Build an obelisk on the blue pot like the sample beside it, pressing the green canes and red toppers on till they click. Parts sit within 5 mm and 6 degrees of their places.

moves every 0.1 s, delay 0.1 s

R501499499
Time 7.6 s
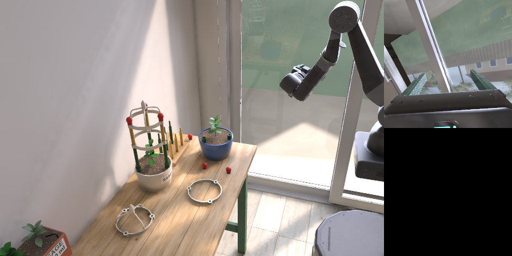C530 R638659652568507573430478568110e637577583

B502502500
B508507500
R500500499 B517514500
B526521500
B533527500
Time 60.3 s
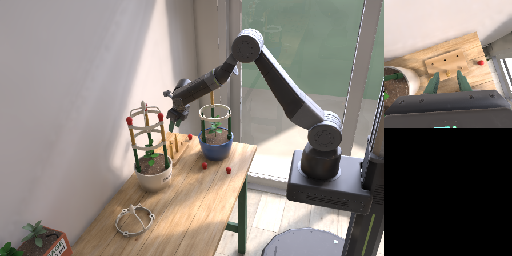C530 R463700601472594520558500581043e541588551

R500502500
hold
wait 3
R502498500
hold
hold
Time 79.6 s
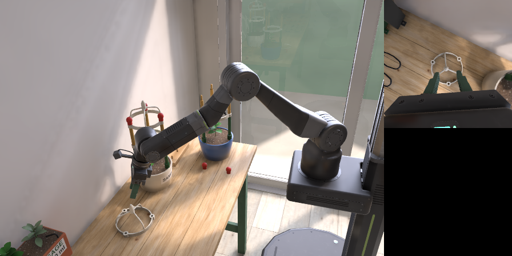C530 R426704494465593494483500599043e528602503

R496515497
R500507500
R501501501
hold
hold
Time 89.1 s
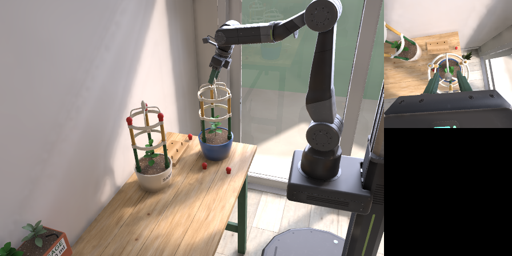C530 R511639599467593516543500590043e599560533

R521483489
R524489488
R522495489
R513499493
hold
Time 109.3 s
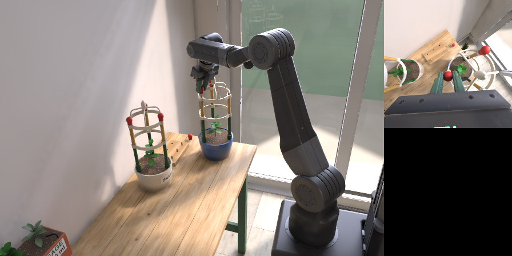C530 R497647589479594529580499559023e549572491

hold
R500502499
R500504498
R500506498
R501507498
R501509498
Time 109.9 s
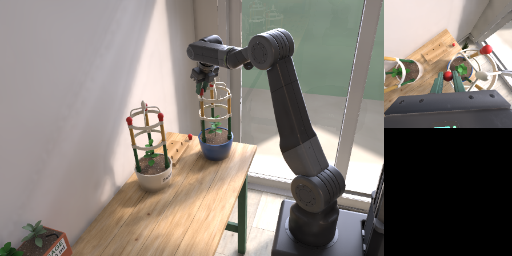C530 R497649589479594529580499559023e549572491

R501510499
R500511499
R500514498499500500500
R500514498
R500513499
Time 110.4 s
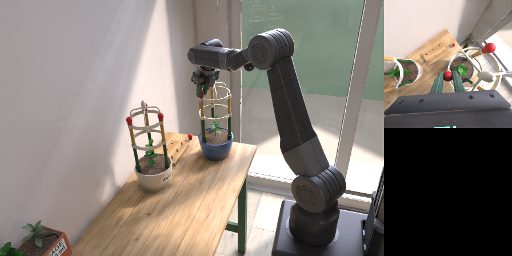C530 R497652589478593530580500559023e549572492

R500507500
R500500500
R500499499
hold
hold
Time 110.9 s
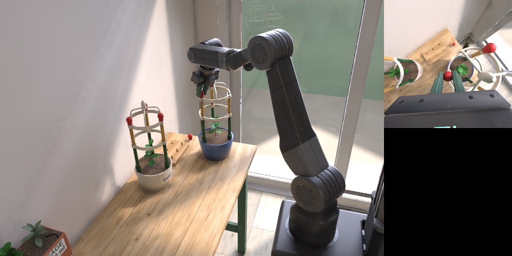C530 R497652589479594528580500559023e549573492

R500499498500500500520
hold
hold
R501499499
hold
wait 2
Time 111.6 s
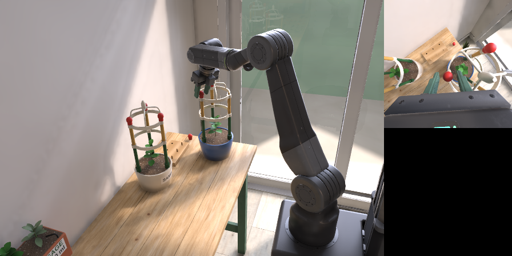C530 R497652589479594528580500559043e548573492

hold
R500487499500501500500
R498475501500502500500
R493473507501503501500
R486479515501504501500
R478491524501505500500
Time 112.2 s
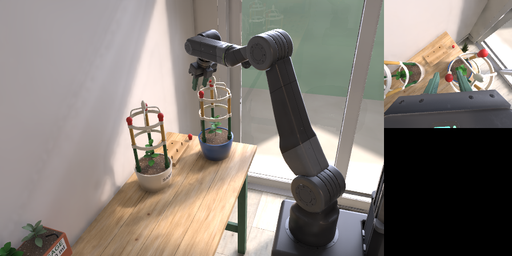C530 R495643592480593529583500556043e548573492

R472504530501507500500
R469517532501509501500
R470526531502510501500
R473533528503512501500
R477537525503513501500
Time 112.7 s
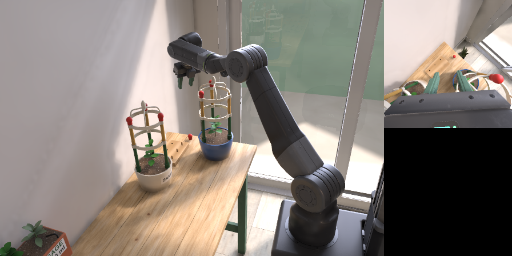C530 R479650609484593534591500542043e534588507

R483542523503514501500
R488545522503515501500
R494547520503516501500
R499548519503517501500
R504548518503516500500
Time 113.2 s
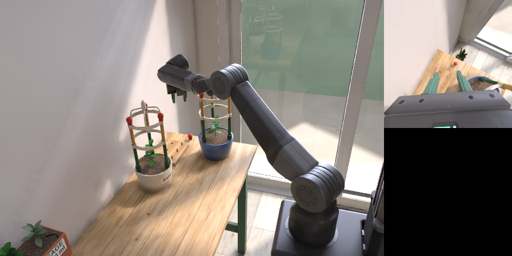C530 R471676622494591541599500514043e522607518

R508549516502516500500
R511549515502516500500
R512549514503515500500
R512548513502513500500
R513546512502511500500
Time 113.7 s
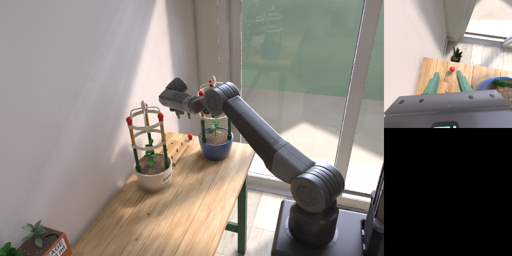C530 R475704631508589544599500484043e516627527

R512541509502509500500
R509534505501507500500
R505525502501504500500
R503517501500502500500
R502507500
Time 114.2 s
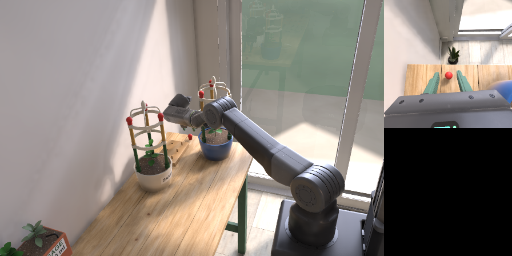C530 R480723635514588545596500471043e514643532

R501501499
hold
hold
R500511499
R500522499
R500522498
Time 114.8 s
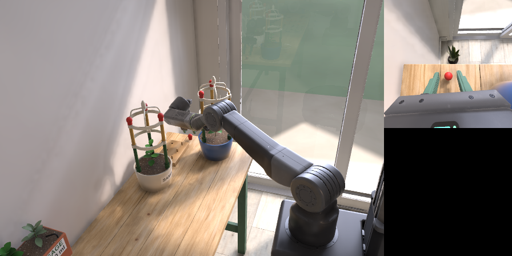C530 R480729636514589544595500470043e514647533

R500514499501500500500
R501507499
hold
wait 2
R500499498500500500460
R500499498500500500460
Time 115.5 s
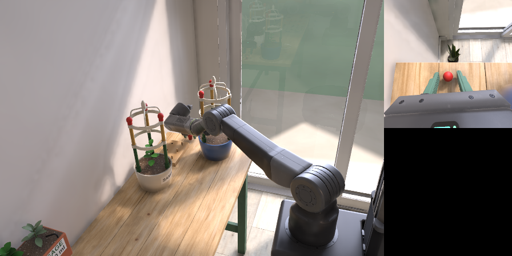C530 R480734636514588545595500470043e513652533

R501499499500500500460
R501498499500500500460
hold
hold
R500497499
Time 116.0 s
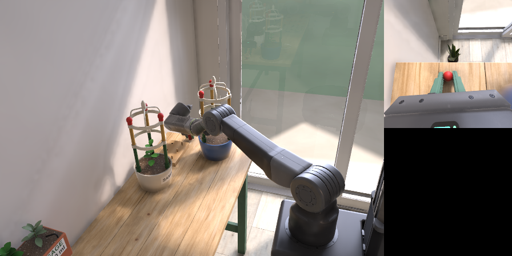C530 R480734636514588544595500470023e513652533

R500489499
R499478499501499500500
R498464499500497500500
R497455498500495500500
R497449498500494501500
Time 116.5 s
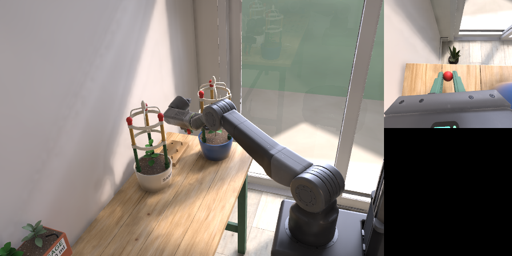C530 R479723636513588545596500473023e514646532

R497446497500493500500
R498444496500492500500
R499444495500491500500
R501445494500491500500
R503446493500491500500
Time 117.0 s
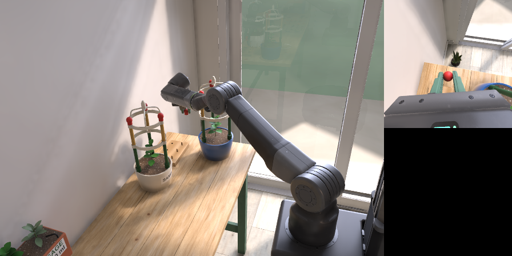C530 R478693634505588547599500489023e518626528

R505446491500490500500
R507446489500489500500
R511447487500489500500
R514449484500490500500
R517451481500490500500
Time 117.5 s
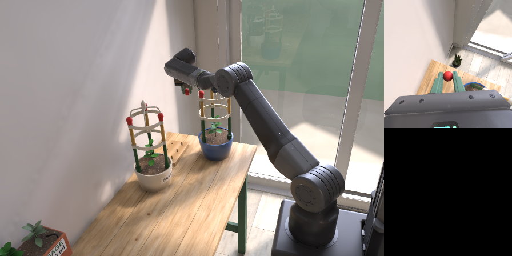C530 R482664629496588547600500509023e525607521

R519453479500489500500
R523456477500490500500
R526459475499491500500
R529462473499491500500
R531466471500491499500
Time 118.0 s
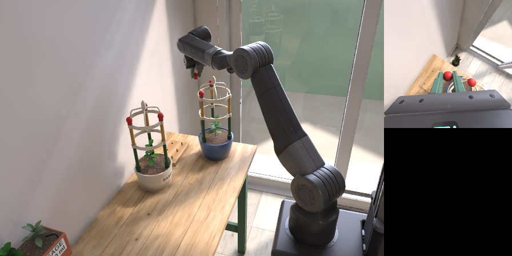C530 R494640617487588545596500528023e539586508

R535471469500493499500
R537477468500494500500
R538487468500495500500
R539499468499496500500
R535514473499497500500
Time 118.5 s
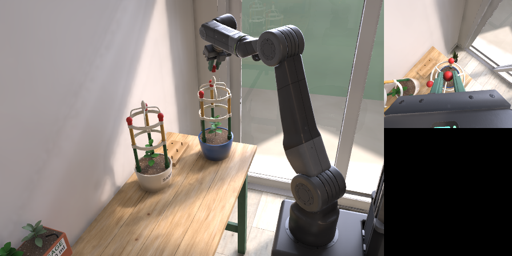C530 R514628601481588544592500540023e555570491

R530526478500497500500
R521531485
R513531490500499499500
R506526495500499499500
R502518497500499500500
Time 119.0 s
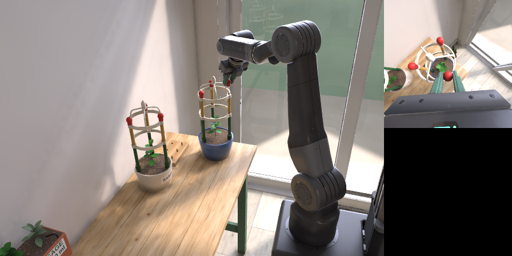C530 R527643593480588542590500544023e563565482

R501508498
hold
R500499498
hold
hold
R500499499
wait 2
R500499499
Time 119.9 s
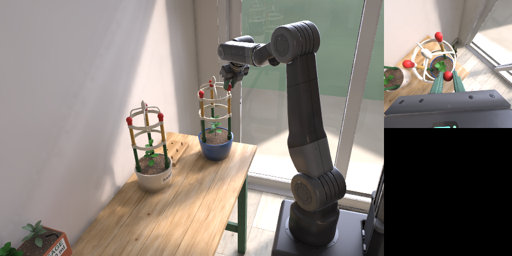C530 R527647593479588542590500544023e563566483

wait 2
R500502499
R500505499
R500507499
R501508499
R501509498
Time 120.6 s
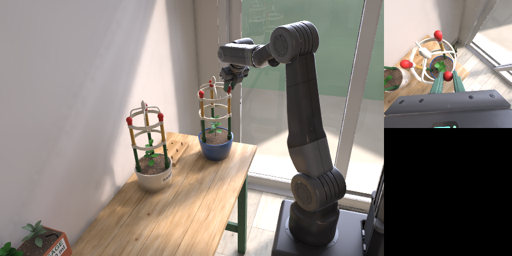C530 R527649593479588542590500544023e563566484

R500510498
R499511499
R500514498
hold
hold
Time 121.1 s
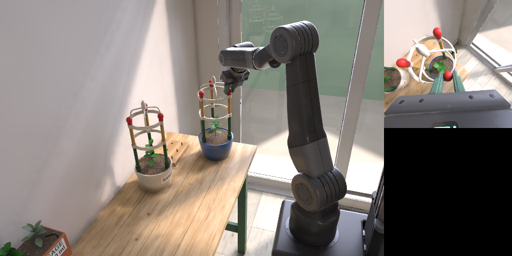C530 R527652592479587544590500544023e563566484

R499506500
R499500500
R499499500
hold
hold
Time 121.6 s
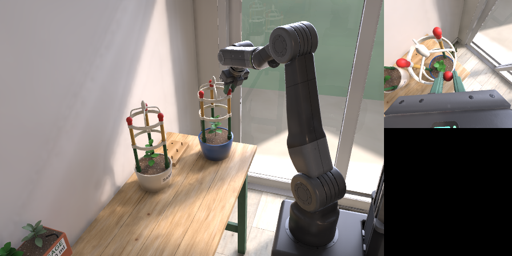C530 R527652593479588542590500544023e562566485

R500499499500500500520
hold
hold
hold
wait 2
R501490497
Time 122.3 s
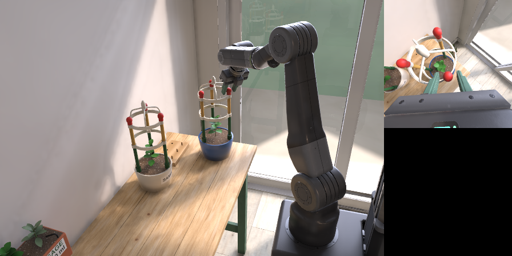C530 R527652593480588542590500544043e562566485

R502481495
R504473489
R507469484
R510470478
R512474474
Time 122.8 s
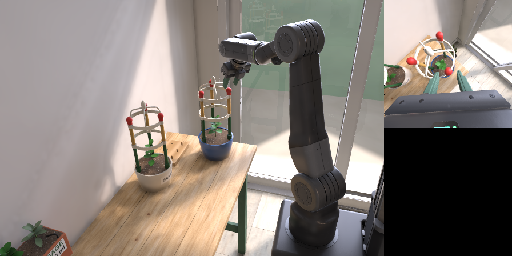C530 R529641589479588542590500544043e566564478

R511480475
R510485478
R507490483
R505494488
R502497494
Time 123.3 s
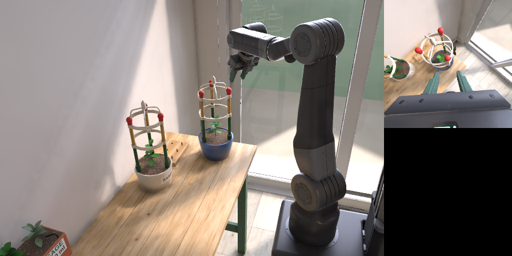C530 R535631577479588542590500544043e572560465

hold
hold
R500500499
hold
hold
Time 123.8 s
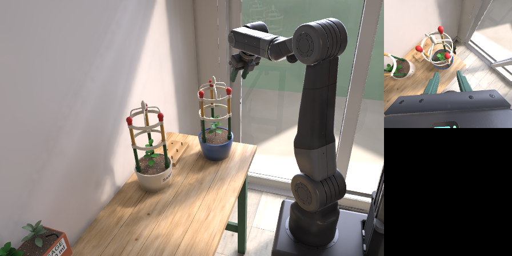C530 R535630576479588542590500544043e573560464

hold
hold
hold
hold
hold
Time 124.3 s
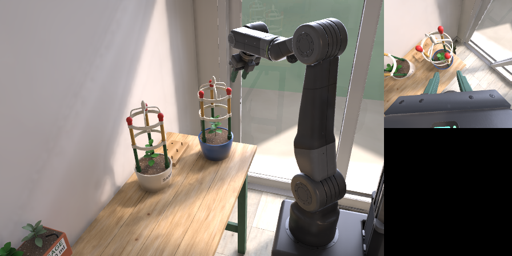C530 R536630576479588542590500544043e573560464

done
